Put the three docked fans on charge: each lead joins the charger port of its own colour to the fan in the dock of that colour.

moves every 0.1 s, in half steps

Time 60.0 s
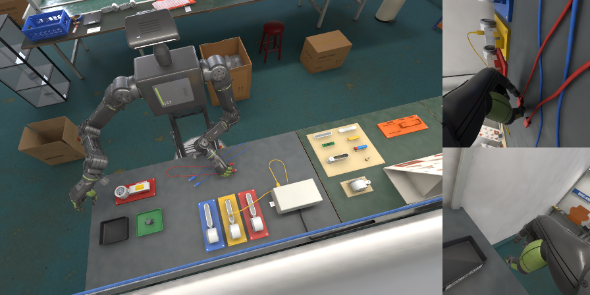C560 R336720306487592464434464434016t515525624i515569625m506543574r490540566l478540559e315706399 L496757360570570511485500599009t515470624i515435626m506456575r490460566l479461559e498740441

L501502502i501507500
L501506502t500496500i501508499
L501512502t500496500i501509499
L503514503t501499500i501506499
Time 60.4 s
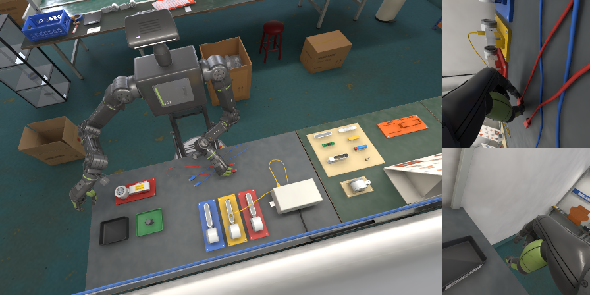C560 R336720306487592464434464434016t515525624i515569625m506543574r490540566l478540559e315706399 L496757359570570510485501599004t514467625i515439627m506456575r490460566l479461559e498740441

L503516505t501497499i501506498m500500498r500500498l500500499
Lm500500497r500500497l500500498
Li501506498m500500497
Lm500500498r500500498
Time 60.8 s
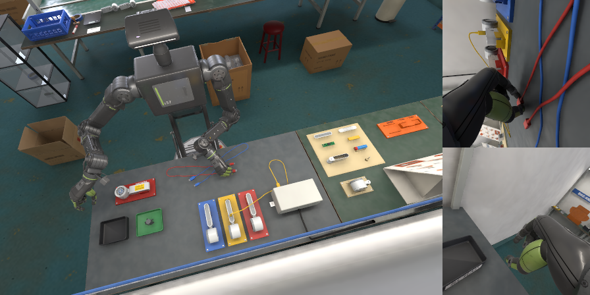C560 R336719306487592464434464434016t515525624i515569625m506543574r490540566l478540559e315706399 L496757359571570510484502599005t514467625i515439626m506456572r490460564l479461557e498740441

Lt501495499i501508498
Lt502490497i502513496m500500498r500499498l500499499
Lt502484495i503519494m500500497r500500497l500499498
L502508507t503483494i504520492m500500497r500500497l501499498
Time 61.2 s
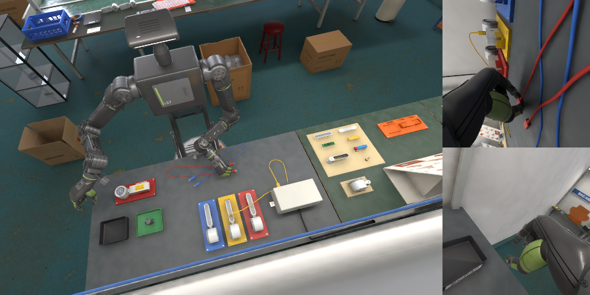C560 R336719306487592464434464434016t515525624i515569625m506543574r490540566l478540559e315706399 L496757359571570509485502599003t514465624i515439626m506456569r490460561l479460556e498740441

L502502507i504521492m500500497r500500497l501499498
L503494505m500500497r500500497l500499498
L501488504t502485495m500500497l500500498
L501478502m500500497r500499498l500500498
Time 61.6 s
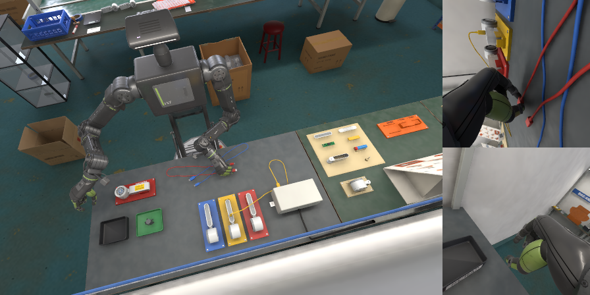C560 R336720306487592464434464434016t515525624i515569625m506543574r490540566l478540559e315706399 L496756360570571511485500599003t515466624i517441626m506456565r491460558l479459553e498740440

L501470502t501489496i501515495m500500497l500499498
L501464502t501493498i500510497m500499498r499499499
L502464500t501492498r499499499
L502478500t502491498r499499499
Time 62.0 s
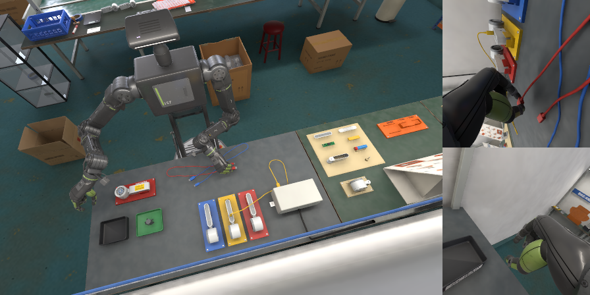C560 R336720306487592464434464434016t515525624i515569625m506543574r490540566l478540559e315706399 L496749360570571511485500599004t514467624i516441626m506455563r490458557l478458551e498740438

hold
L501498502
hold
L504496501
